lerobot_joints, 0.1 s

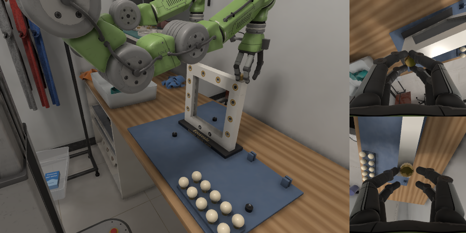R joints -5 39 50 27 113 156 103, 649 -144 1134, 1 0 -100, 97 26 1, 36, tips 18 -26 147, 18 26 146, -18 26 146, -18 -26 146. L joints -5 34 72 5 124 142 -163, 629 148 1139, 1 0 -100, -39 -92 0, 0, tips 20 8 146, 18 -7 146, -18 -7 146, -18 12 148. Torso joints 794. Base. Camera 40 -646 1391, 46 74 -50, 86 -52 2
{"right_j1.pos": -5.5, "right_j2.pos": 39.3, "right_j3.pos": 50.2, "right_j4.pos": 26.9, "right_j5.pos": 112.9, "right_j6.pos": 156.1, "right_j7.pos": 103.3, "right_grip.pos": 29, "right_thumb_x.pos": 18.2, "right_thumb_y.pos": -26.2, "right_thumb_z.pos": 146.7, "right_index_x.pos": 18.4, "right_index_y.pos": 25.8, "right_index_z.pos": 146.3, "right_middle_x.pos": -18.4, "right_middle_y.pos": 25.9, "right_middle_z.pos": 146.2, "right_ring_x.pos": -18.4, "right_ring_y.pos": -26.0, "right_ring_z.pos": 146.2, "left_j1.pos": -5.1, "left_j2.pos": 33.8, "left_j3.pos": 71.7, "left_j4.pos": 5.1, "left_j5.pos": 124.4, "left_j6.pos": 142.2, "left_j7.pos": -163.4, "left_grip.pos": 0, "left_thumb_x.pos": 19.6, "left_thumb_y.pos": 8.4, "left_thumb_z.pos": 145.7, "left_index_x.pos": 18.4, "left_index_y.pos": -7.0, "left_index_z.pos": 145.9, "left_middle_x.pos": -18.4, "left_middle_y.pos": -6.9, "left_middle_z.pos": 146.1, "left_ring_x.pos": -18.4, "left_ring_y.pos": 12.2, "left_ring_z.pos": 148.0, "t1.pos": 793.6, "forward.pos": 0.0, "left.pos": 0.0, "turn_left.pos": 0.0}

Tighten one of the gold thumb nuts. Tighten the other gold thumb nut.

{"right_j1.pos": -5.5, "right_j2.pos": 39.3, "right_j3.pos": 50.3, "right_j4.pos": 26.9, "right_j5.pos": 112.9, "right_j6.pos": 156.1, "right_j7.pos": 103.3, "right_grip.pos": 29, "right_thumb_x.pos": 18.2, "right_thumb_y.pos": -25.9, "right_thumb_z.pos": 146.7, "right_index_x.pos": 18.4, "right_index_y.pos": 26.1, "right_index_z.pos": 146.2, "right_middle_x.pos": -18.4, "right_middle_y.pos": 25.4, "right_middle_z.pos": 146.4, "right_ring_x.pos": -18.4, "right_ring_y.pos": -25.4, "right_ring_z.pos": 146.2, "left_j1.pos": -5.0, "left_j2.pos": 33.6, "left_j3.pos": 71.9, "left_j4.pos": 5.0, "left_j5.pos": 124.3, "left_j6.pos": 142.3, "left_j7.pos": -163.5, "left_grip.pos": 3, "left_thumb_x.pos": 18.6, "left_thumb_y.pos": 12.4, "left_thumb_z.pos": 146.7, "left_index_x.pos": 18.4, "left_index_y.pos": -10.0, "left_index_z.pos": 146.9, "left_middle_x.pos": -18.4, "left_middle_y.pos": -9.9, "left_middle_z.pos": 147.2, "left_ring_x.pos": -18.4, "left_ring_y.pos": 10.2, "left_ring_z.pos": 146.8, "t1.pos": 793.6, "forward.pos": 0.0, "left.pos": 0.0, "turn_left.pos": 0.0}
